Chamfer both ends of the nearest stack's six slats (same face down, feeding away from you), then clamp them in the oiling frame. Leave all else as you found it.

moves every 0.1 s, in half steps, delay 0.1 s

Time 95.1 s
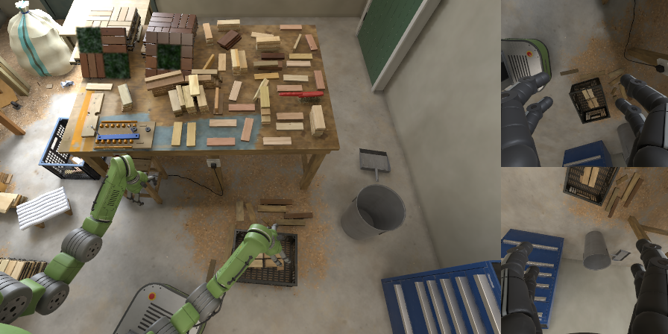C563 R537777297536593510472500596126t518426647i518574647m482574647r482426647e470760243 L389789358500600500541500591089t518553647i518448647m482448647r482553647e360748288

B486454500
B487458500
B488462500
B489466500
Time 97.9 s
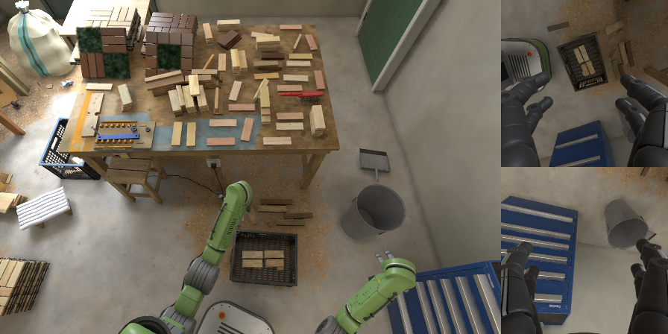C563 R644778275536593510472500596126t518426647i518574647m482574647r482426647e574760222 L496789336499600500541500591089t518553647i518448647m482448647r482553647e464748268

B512475500
B507485500
hold
hold
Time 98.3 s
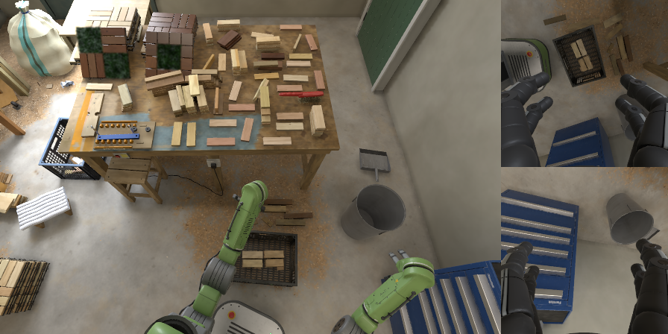C563 R656777275536593510472500596126t518426647i518574647m482574647r482426647e586760223 L508789336499600500541500591089t518553647i518448647m482448647r482553647e477748268

hold
hold
hold
hold
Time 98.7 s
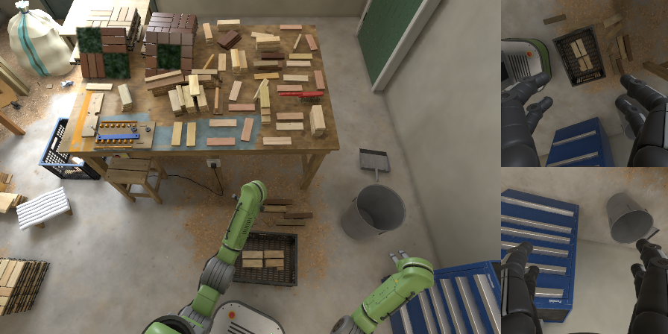C563 R655777275536593510472500596126t518426647i518574647m482574647r482426647e586760223 L507789336500600500541500591089t518553647i518448647m482448647r482553647e477748268

hold
hold
hold
hold
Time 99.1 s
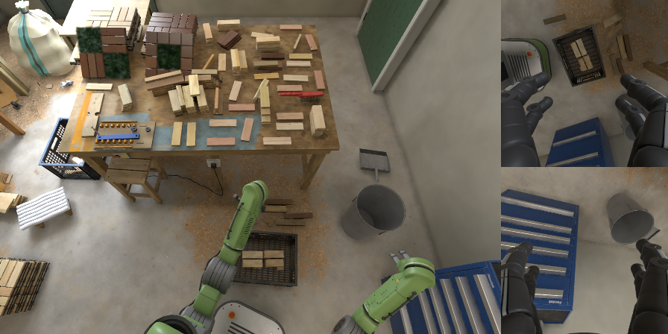C563 R656777275536593510472500596126t518426647i518574647m482574647r482426647e587760223 L508789336499600500541500591089t518553647i518448647m482448647r482553647e477748268

R490498501500492500500t500501500i500499500m500499500r500501500 L485500501500494500500t500497500i500501500m500501500r500499500
R480500504499482503500t500507500i500494500m500494500r500506500 L470500504500484500500t500493500i500504500m500504500r500495500
R465500509497466505500t500512500i500488500m500488500r500512500 L444502508500468500500
R450500514496450508500t500511500i500489500m500489500r500511500 L418502512500454500500t500497500i500504500m500504500r500495500
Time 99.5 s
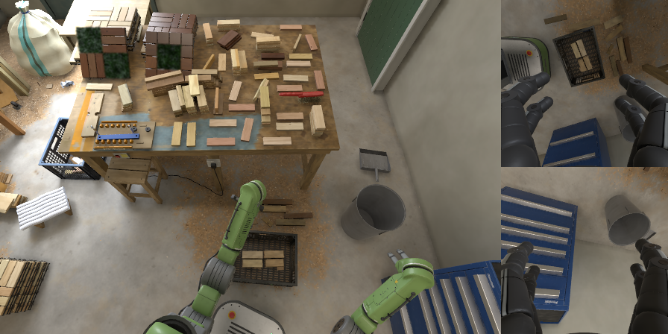C563 R654777276535593512467500594126t518428647i518572647m482572647r482428647e586761222 L505789337500600500536500593086t518550647i518449647m482449647r482551647e476748268

R434502517494438508500t500509499i500489499m500489499r500511499e492502496 L396504517500442500500i500504500m500504500r500495500e458502501
R427502522494430508500t500506500i500490500m500490500r500510500 L382506520500436500500i500505500m500505500
R425502522492426509500t500505500i500496500m500496500r500504500 L378506521500434500500t500499500
R426504524490424509500t500505500i500496500m500496500r500504500 L378506521500432500500t500497500
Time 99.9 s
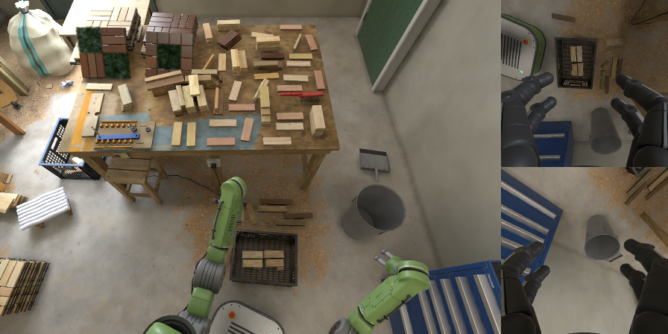C563 R639778281521595522427501568097t518443647i518555647m482555647r482445647e582761221 L482790341500600500493500600077t518547647i518454647m482454647r482545647e465750269

R426504524490424508500t500501501i500489500m500489500r500511500 L380504520501432502500t500498500i500505500m500505500r500494500
R426504524489424506500t500497500i500499500m500499500r500501500e491490505 L378504519501432502500t500492500i500514499m500514499r500486499e454498515
R426504524489424504500t500501500i500501500m500501500r500499500 L378504519501432502500t500498500i500502500m500502500r500498500
R427502526488424502500 L378506519500432500500t500501500i500496500m500496500r500505500
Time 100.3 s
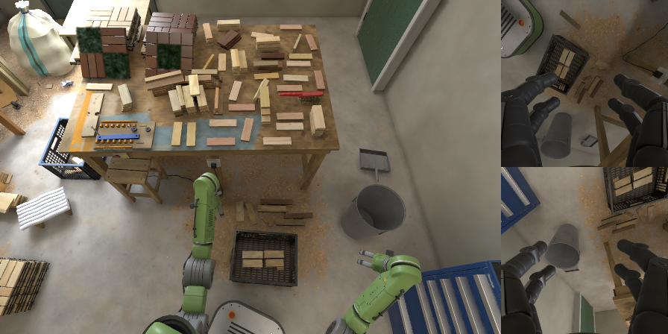C563 R626779285506597521404500527089t518444647i518549647m482549647r482451647e579759222 L460791345500600500452500588067t518543647i518460647m482460647r482539646e458751271

R424504525487424500500 L380506520500432500500t500503500
R424502525489424499500 L380504520501432502500
R426504524489426497500t500501500 L380504520501432502500
R426504524490426495500 L380504518501432502500
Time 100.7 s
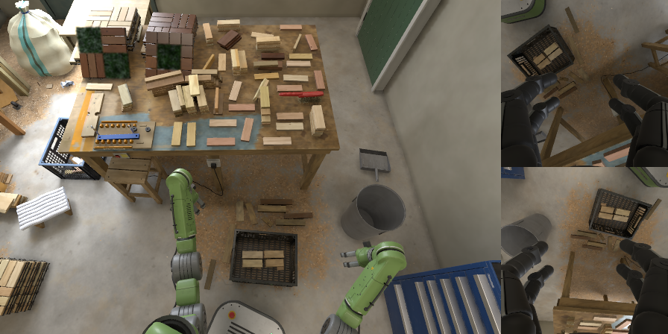C563 R610780291497599513404500473090t518446647i518553647m482553647r482447647e574753224 L435793349501600499416501554071t518544647i518457647m482457647r482543647e448750276

R425504522490424495500 L380504518503432501500
R425502522492426494500 L382504520503434501500
R431504521494432494500 L392502517501440502500
R440504517496442493500 L408502514501446502500
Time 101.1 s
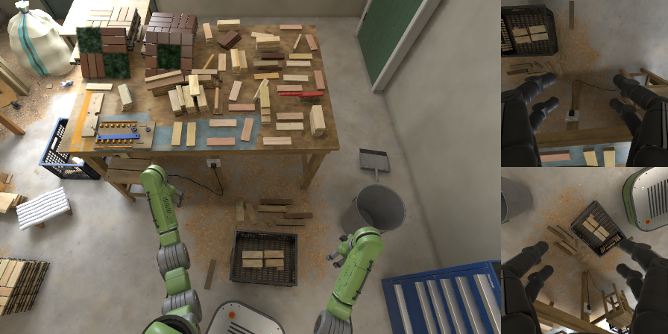C563 R594781296496600504431500427090t518447647i518553647m482553647r482447647e567747228 L410794353501600499400501508071t518544647i518457647m482457647r482544646e436748283

R459502511496458495500 L435500509503462501500
R477500506499474496500 L462498506503476503500
R492498501500488500500 L485498501
R497500499 L497496499501496502500
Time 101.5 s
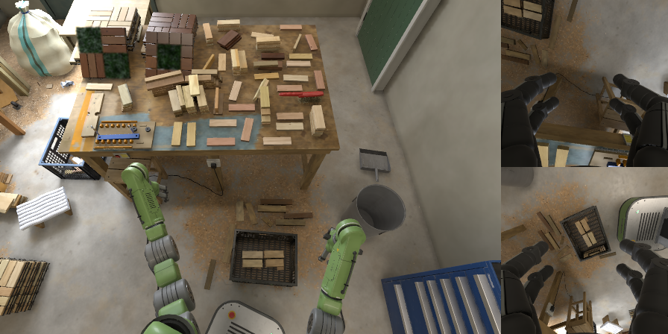C563 R585782299500600500458500409090t518447647i518553647m482553647r482447647e562745229 L395795356500600500402500479071t518544647i518457647m482457647r482544646e427744287

hold
hold
hold
hold
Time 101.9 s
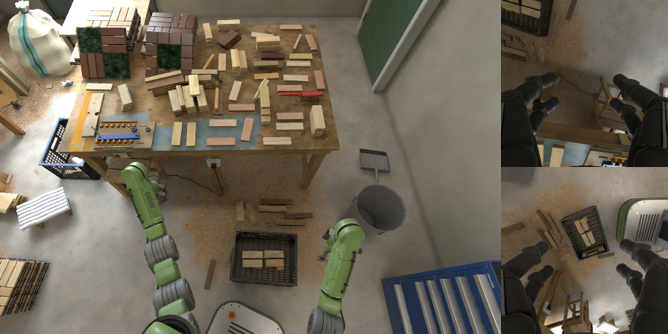C563 R584782299499600500459500409090t518447647i518553647m482553647r482447647e562745230 L394795356500600500403500477071t518544647i518457647m482457647r482544646e427744287

R503498495 L503498497
R504498494 L505496496
L505496496
hold
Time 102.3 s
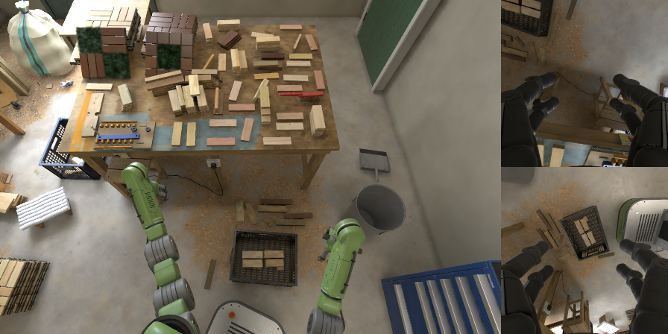C563 R584782299499600500459500409090t518447647i518553647m482553647r482447647e562745229 L394795356500600500403500477071t518544647i518457647m482457647r482544646e427744287

hold
hold
B501499500
B502494502
B505488504
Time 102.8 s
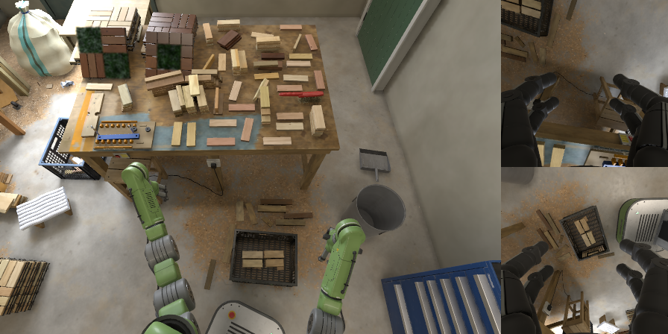C563 R585782299499600500459500409090t518447647i518553647m482553647r482447647e563745229 L395795356500600500403500477071t518544647i518457647m482457647r482544646e428744287

B508481506
B512475507
R506502498500500500500 B514468509
B517462511
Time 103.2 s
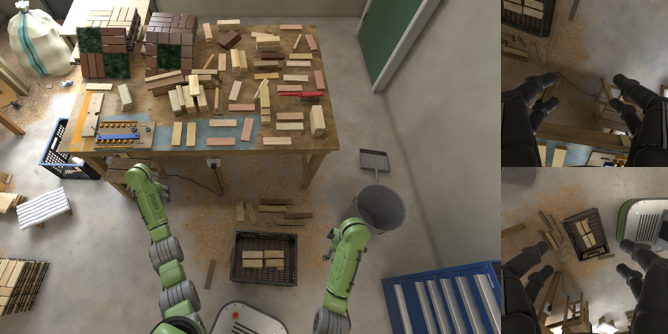C563 R590782300500600500461500408090t518447647i518553647m482553647r482447647e570745230 L399795355500600500403500476071t518544647i518457647m482457647r482544646e434744286

B519457513
B521453515
B523448516
B525444517
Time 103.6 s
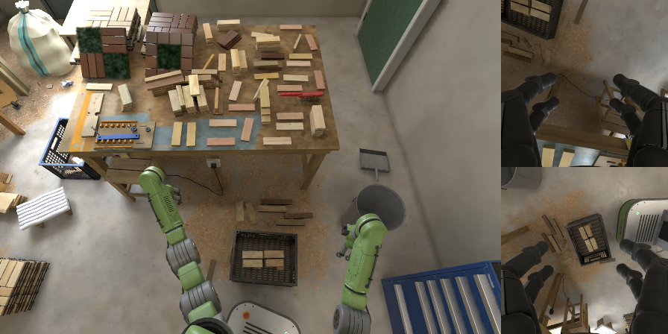C563 R605782304500600500464500407090t518447647i518553647m482553647r482447647e587745233 L413795351500600500404500472071t518544647i518457647m482457647r482544646e449744284

B528440518
B529437519
B530434520
B531432521
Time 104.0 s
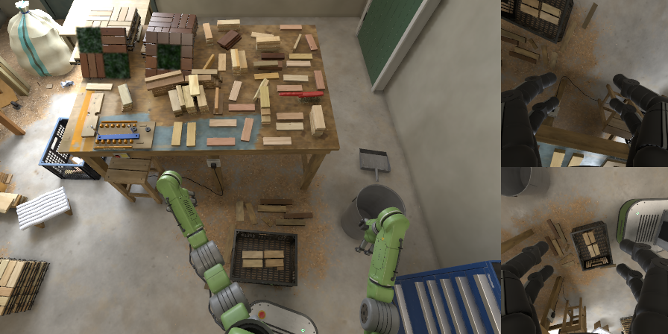C563 R626782310500600500469500405090t518447647i518553647m482553647r482447647e611745238 L431795347500600500405500467071t518544647i518457647m482457647r482544646e471744282

B532431521
B532430521
B531430521
B531431521
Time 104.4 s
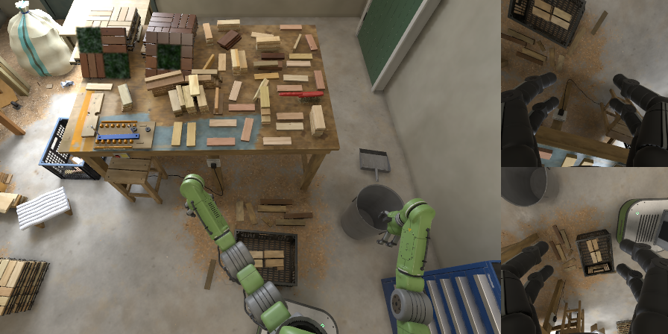C563 R652782319500600500475500403090t518447647i518553647m482553647r482447647e645745248 L455795343500600500408500461071t518544647i518457647m482457647r482544646e503744281

B531432521
R501498497 B531434520
B529436519
B528439518
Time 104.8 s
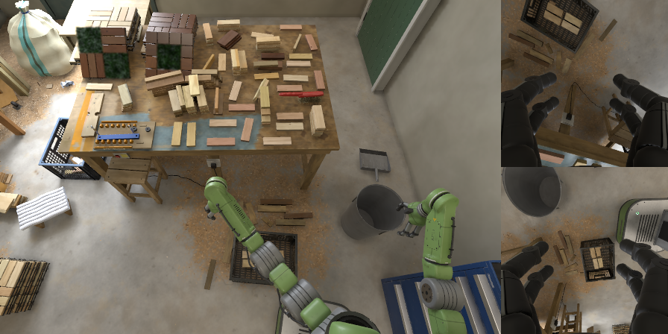C563 R672782328500600500481500402090t518447647i518553647m482553647r482447647e666745255 L474795341500600500410500456071t518544647i518457647m482457647r482544646e521744281

B526443518
B524447517
B522451515
B519457513
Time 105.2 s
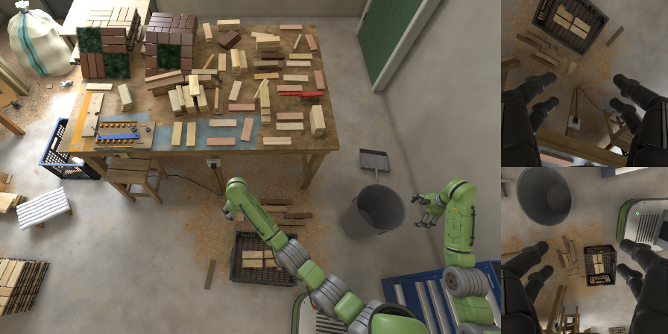C563 R691782337500600500486500401090t518447647i518553647m482553647r482447647e688745264 L493795341499600500412499452071t518544647i518457647m482457647r482544646e543744283

B517462511
B514468510
B512473508
B509480506
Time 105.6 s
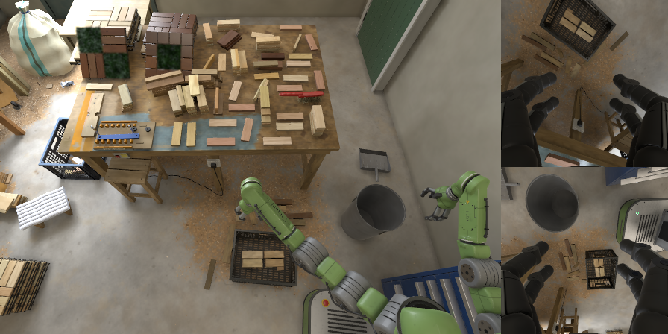C563 R705782345500600500489500401090t518447647i518553647m482553647r482447647e706745272 L507794341499600500414499448071t518544647i518457647m482457647r482544646e560744285

B506486504
B503493502
hold
hold
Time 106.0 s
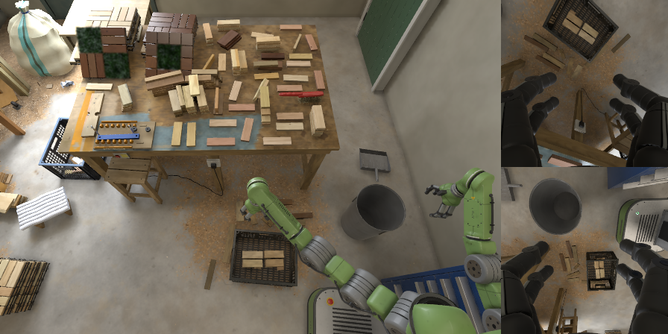C563 R709782347500600500490500400090t518447647i518553647m482553647r482447647e709745274 L511794341499600500415499448071t518544647i518457647m482457647r482544646e563744285

hold
hold
hold
hold
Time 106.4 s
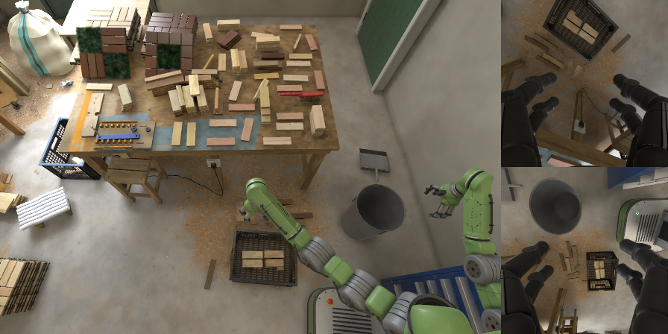C563 R708782347500600500490500400090t518447647i518553647m482553647r482447647e709745274 L510795341500600500415500448071t518544647i518457647m482457647r482544646e563744286

B502501498
B507502494
B515504488
B523506482
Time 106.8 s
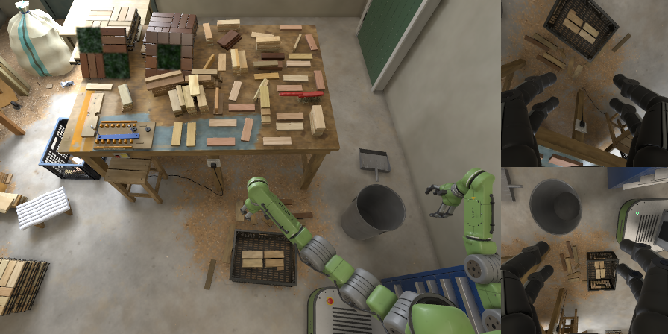C563 R710782347500600500489500401090t518447647i518553647m482553647r482447647e710745276 L511794344500600500414500449071t518544647i518457647m482457647r482544646e564744290

B530508476
B537509470
B543510466
B547511462
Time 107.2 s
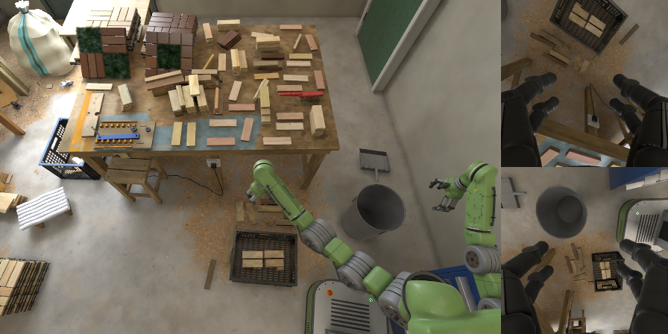C563 R716782355500600500483500401090t518447647i518553647m482553647r482447647e712745283 L518795364500600500411500454071t518544647i518457647m482457647r482544646e567744305

B551512458
B554513455
B557513454
B558513454
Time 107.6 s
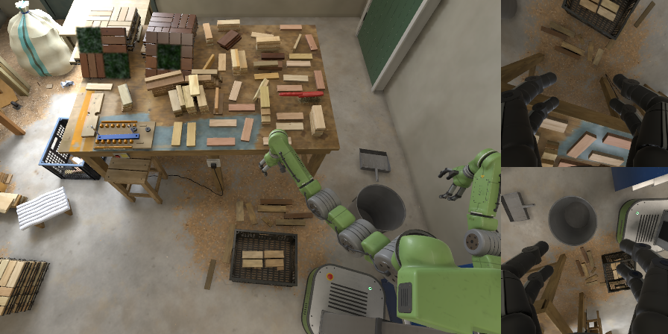C563 R732782370500600500470500405090t518447647i518553647m482553647r482447647e719745301 L537795406500600500406500466071t518544647i518457647m482457647r482544646e580744345

B557513454
B556513454
B554513456
B550512459
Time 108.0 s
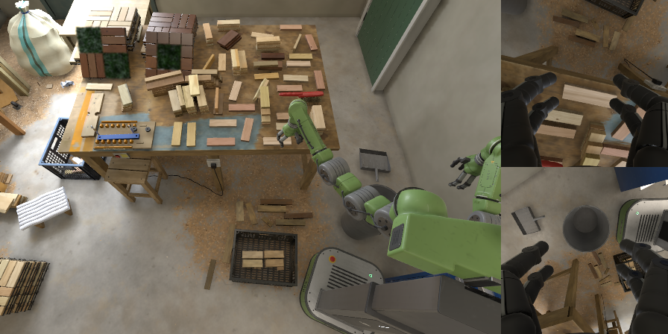C563 R748782382500600500459499409090t518447647i518553647m482553647r482447647e726745313 L558795440500600500403500477071t518544647i518457647m482457647r482544646e591744370

B545511463
B540510467
B535509472
B528507477
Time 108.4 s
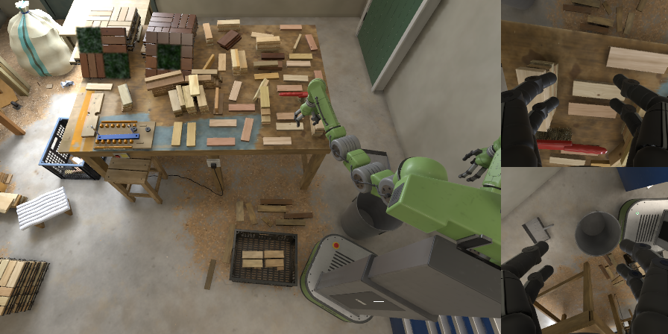C563 R766782392500600500449499414090t518447647i518553647m482553647r482447647e736745326 L584795472499600500401499489071t518544647i518457647m482457647r482544646e610744401

B521505483
B513503489
hold
hold
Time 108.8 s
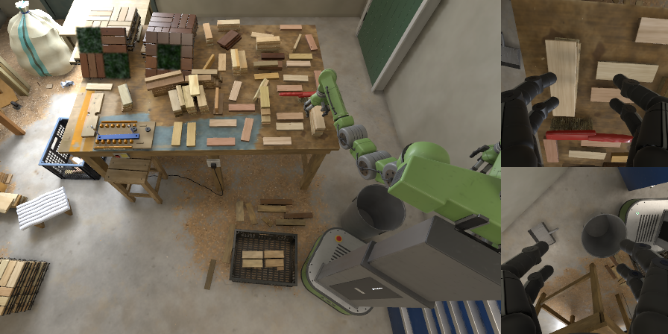C563 R773782395499600500445499417090t518447647i518553647m482553647r482447647e739745330 L595795483499600500400499494071t518544647i518457647m482457647r482544646e616744409

hold
R499502496 L501502496 B500500500
R502518499e502518506 L504518499e501514504
R503534501e501532504 L504532501e501530504
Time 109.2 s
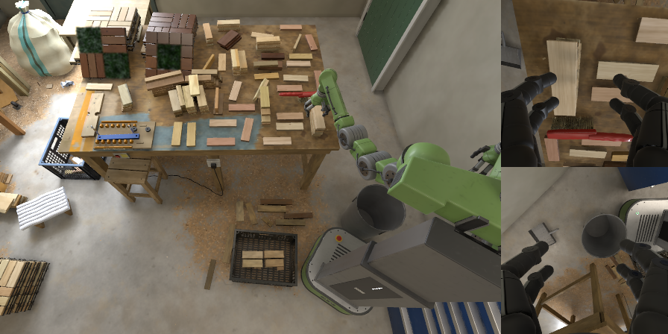C563 R772782394500600500445500417090t518447647i518553647m482553647r482447647e739746330 L594795482500600500400500494071t518544647i518457647m482457647r482544646e615745409

R503540501e501538504 L503536501e501538504
R501526497e501530504 L499524498e499530503
R499510496e501516504
Re501504504 L498498494
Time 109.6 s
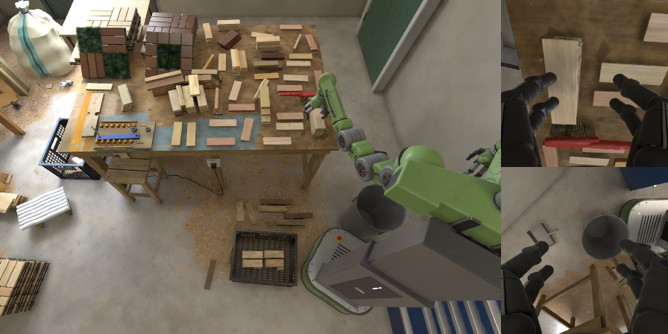C563 R773789395500600500445499417090t518447647i518553647m482553647r482447647e739752330 L595802483500600500400500494071t518544647i518457647m482457647r482544646e615751409

hold
R501500496
hold
L504498499
